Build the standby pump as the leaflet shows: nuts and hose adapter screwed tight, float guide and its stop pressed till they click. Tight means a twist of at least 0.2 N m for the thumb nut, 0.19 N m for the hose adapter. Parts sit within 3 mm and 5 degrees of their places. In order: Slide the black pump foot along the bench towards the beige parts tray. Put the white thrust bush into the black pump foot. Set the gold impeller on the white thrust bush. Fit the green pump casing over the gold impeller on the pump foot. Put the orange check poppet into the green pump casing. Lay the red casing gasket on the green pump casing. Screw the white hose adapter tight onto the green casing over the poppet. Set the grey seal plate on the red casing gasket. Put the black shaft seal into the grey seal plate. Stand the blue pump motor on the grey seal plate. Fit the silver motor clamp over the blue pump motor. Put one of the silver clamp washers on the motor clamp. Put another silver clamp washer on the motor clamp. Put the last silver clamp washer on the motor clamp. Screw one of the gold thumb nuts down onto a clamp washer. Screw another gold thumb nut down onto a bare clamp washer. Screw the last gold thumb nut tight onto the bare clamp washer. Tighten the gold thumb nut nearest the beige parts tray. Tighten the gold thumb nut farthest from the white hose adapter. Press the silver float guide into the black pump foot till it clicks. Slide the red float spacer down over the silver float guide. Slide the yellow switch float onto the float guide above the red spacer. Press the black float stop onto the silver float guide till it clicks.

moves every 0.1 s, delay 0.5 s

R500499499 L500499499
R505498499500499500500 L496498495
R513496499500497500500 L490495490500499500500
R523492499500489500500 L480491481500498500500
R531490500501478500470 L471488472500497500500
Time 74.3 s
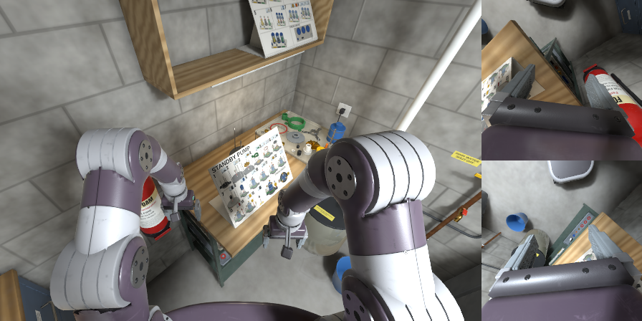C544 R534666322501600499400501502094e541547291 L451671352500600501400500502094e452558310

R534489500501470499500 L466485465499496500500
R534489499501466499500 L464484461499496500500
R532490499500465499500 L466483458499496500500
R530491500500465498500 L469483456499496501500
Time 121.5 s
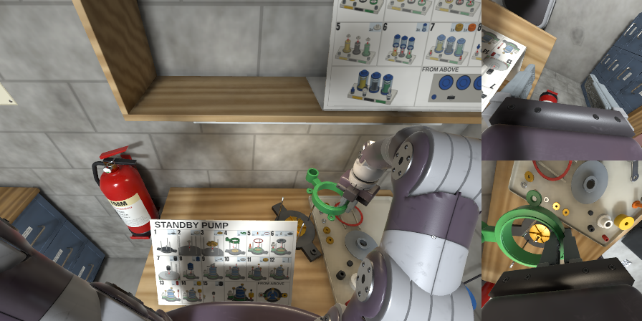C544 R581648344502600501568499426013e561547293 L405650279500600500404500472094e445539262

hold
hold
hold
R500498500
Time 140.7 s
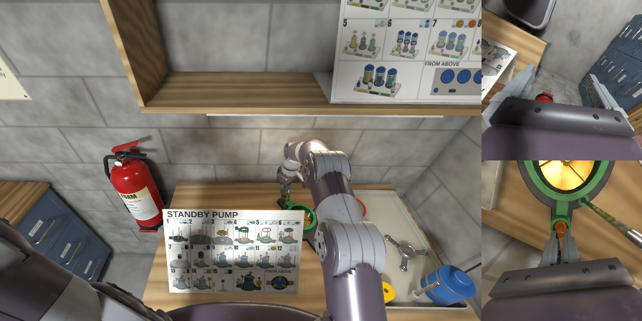C544 R549683387500600499426500433011e549588330 L405650278500600500404500472094e445539262

hold
R500501499500500500513
hold
hold
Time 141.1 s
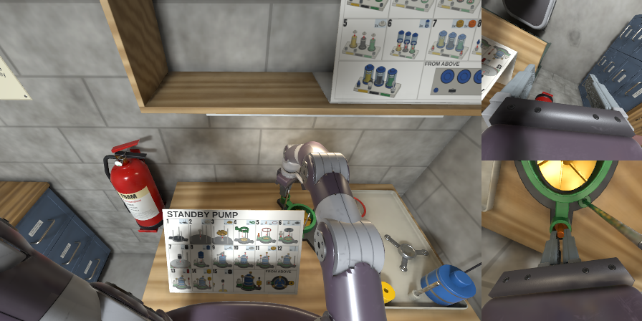C544 R549685387500600499426500433011e549589330 L405650278500600500404500472094e445539262

hold
R501498499
R501491499
R501483498
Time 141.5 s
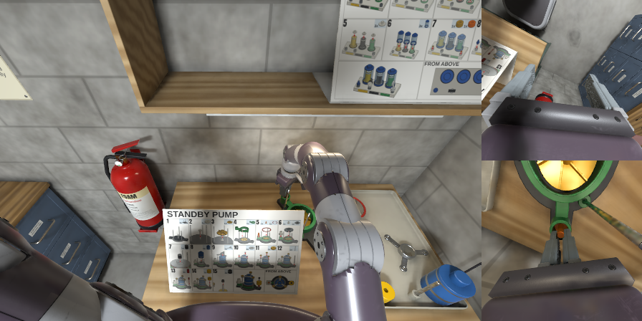C544 R549686387500600499426500433024e549590331 L405650279500600500404500472094e445539262

R503475494500499500500
R507471489500498500500
R514474481500495500500
R520480472500493500493
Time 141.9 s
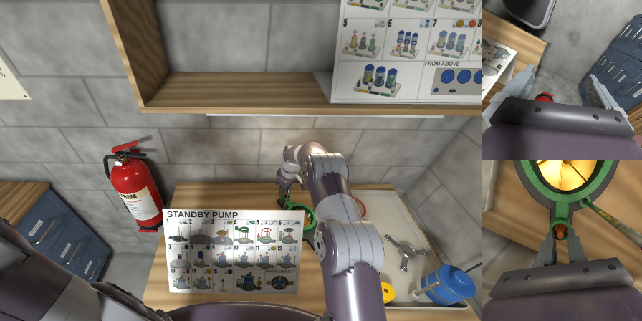C544 R550685387500600499426500433024e549589330 L405650278500600500404500472094e445539262

R527488465500490500500
R532494461500487500500
R536499462499485500500
R538503464499484499500
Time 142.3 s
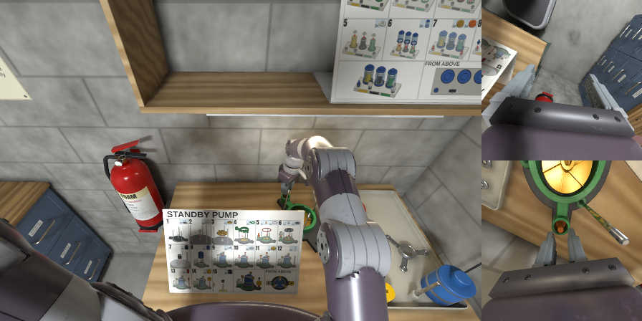C544 R552675384500600500428500431024e551578325 L405650278500600500404500472094e445539262

R542505470499483499500
R546506478500482499500
R549509489500482499500
R550513497500483499500
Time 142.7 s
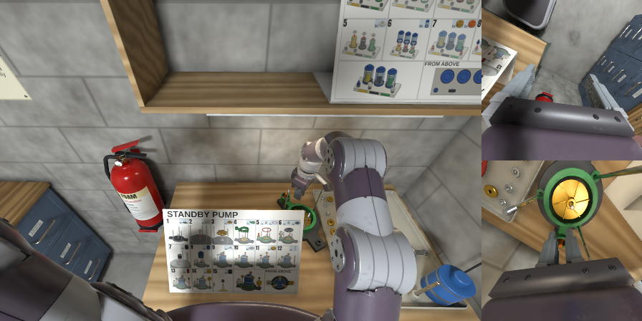C544 R563671370500600501440501420017e558567316 L405650278500600500404500472094e445539262

R549516504500484499500
R548518508500484499500
R547521509500486499500
R546522509501488499500
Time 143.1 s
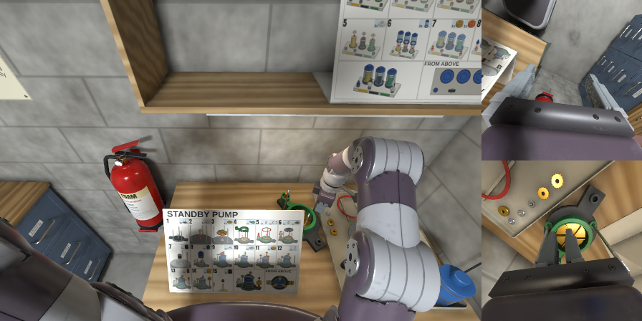C544 R581673359499600501463501407017e568567313 L405650279500600500404500472094e445539262

R543522508501491499500
R538520508501494499500
R528515506501497499500
R518509504
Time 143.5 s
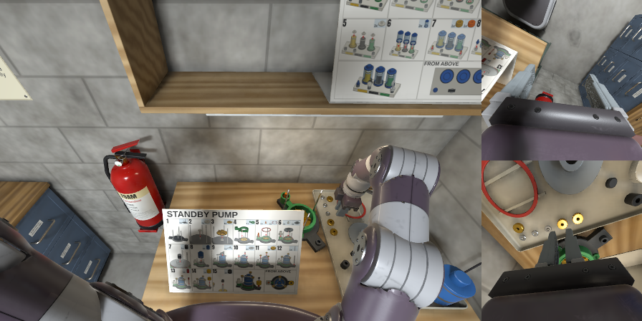C544 R602681361499600500486500401017e580578316 L405650279500600500404500472094e445539262

R509504501
hold
hold
R499499500500500499500
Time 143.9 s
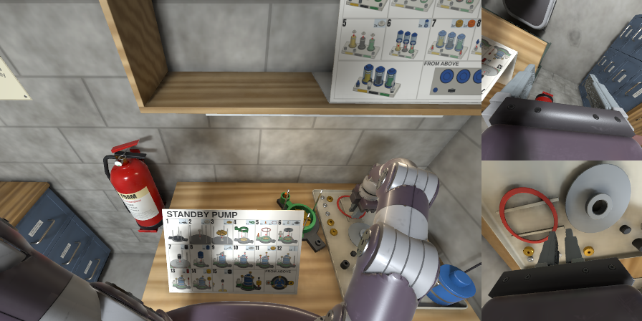C544 R619690364498600500498500400017e589591319 L404650279500600500404500472094e444539262

R500499500
R500499499
R500500499
R499506499
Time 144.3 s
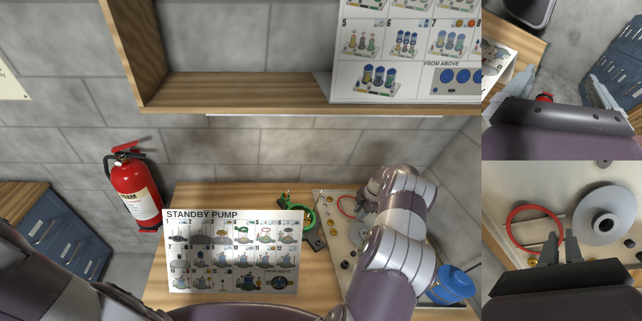C544 R622692365499600500498500400017e591594319 L405650279500600500404500472094e444539262

R499512499
R499514498
R500513498
R500507499
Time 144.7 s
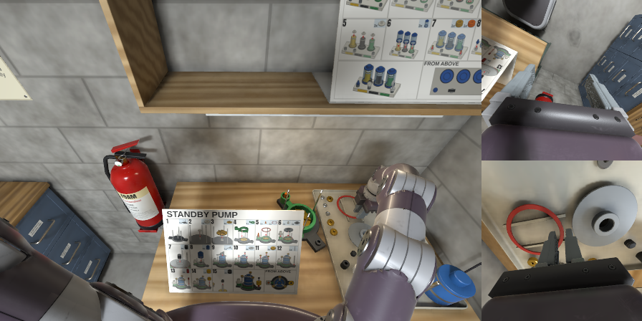C544 R622692365500600500498500400017e591594319 L405650278500600500404500472094e444539262

hold
hold
R499499499500500500483
hold
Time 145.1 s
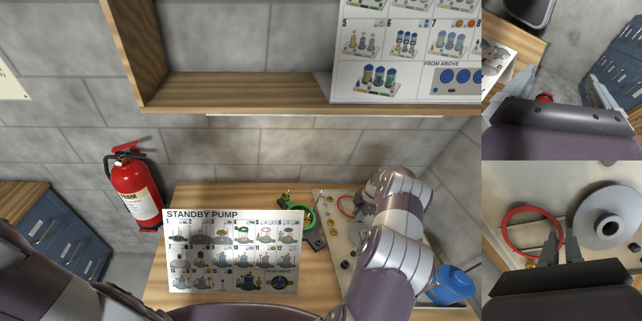C544 R622697365500600500498500400017e591598320 L405650278500600500404500472094e444539262

hold
hold
hold
hold
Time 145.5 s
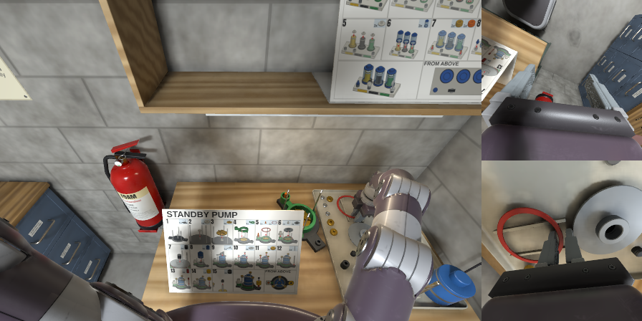C544 R622698365500600500498500400015e591599320 L405650279500600500404500472094e444539262

R500491499
R499480499500499500500
R498466499500495500500
R495456498500491500500
R492452497500487500500
R488452496500483500500
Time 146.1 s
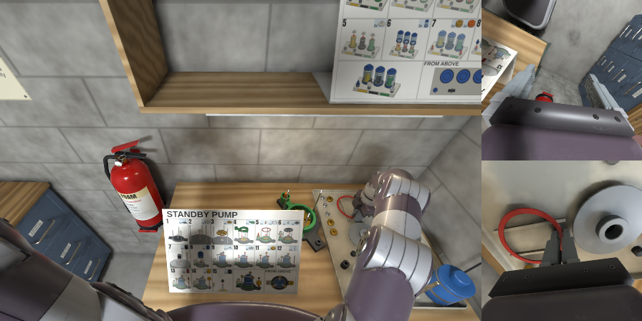C544 R622697365500600500498500400009e591598320 L405650278500600500404500472094e444539262

R485456495500482500500
R482462495499482500500
R479467494499481500500
R476469494499481501500
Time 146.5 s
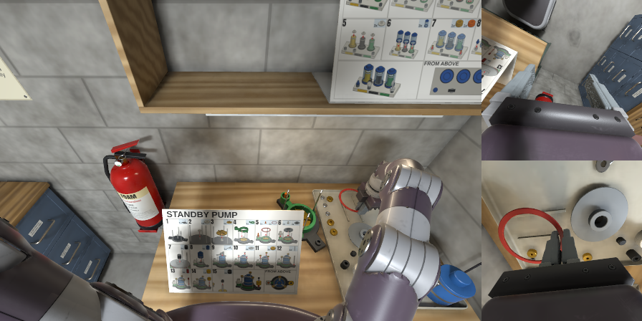C544 R620680365500600501511501401009e588584317 L405650278500600500404500472094e444539262

R474471493499482501500
R472473493500482500500
R470475492500482500500
R467477492500482501500
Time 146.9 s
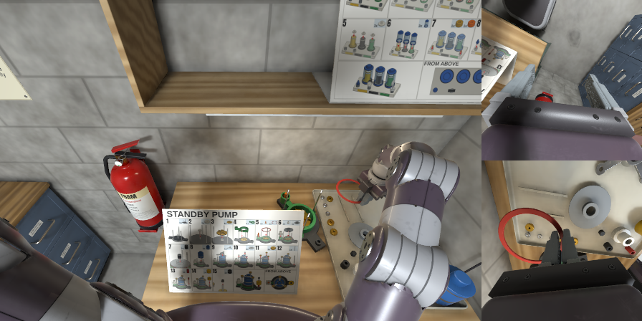C544 R613664363501600501538500407009e582571312 L405650279500600500404500472094e445539262

R463482491499481501500
R458488490499482500500
R455499489500484500500
R456509489500486501500
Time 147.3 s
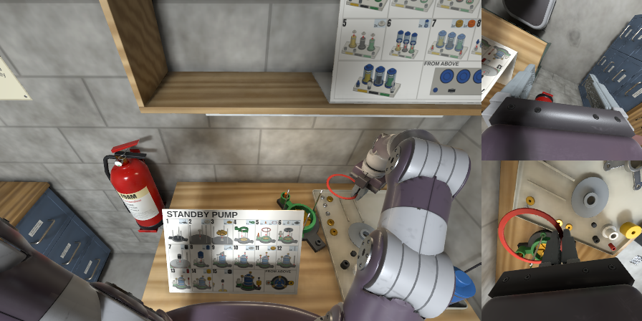C544 R601653360501600501561500421009e574561307 L405650279500600500404500472094e445539262

R466517491500491501500
R479521495
R490527498
R497533499
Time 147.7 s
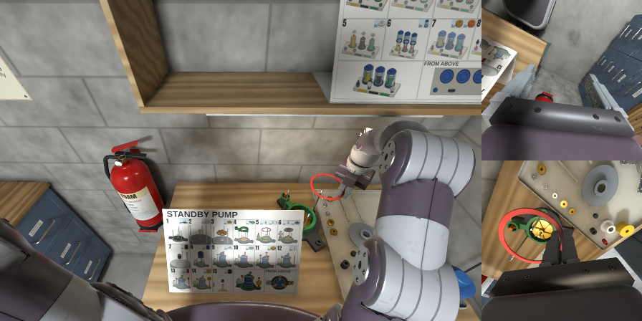C544 R584648357501600501580500440009e564554301 L405650279500600500404500472094e445539262

R500539499
R501541499500500500500
R501542500
R500540500
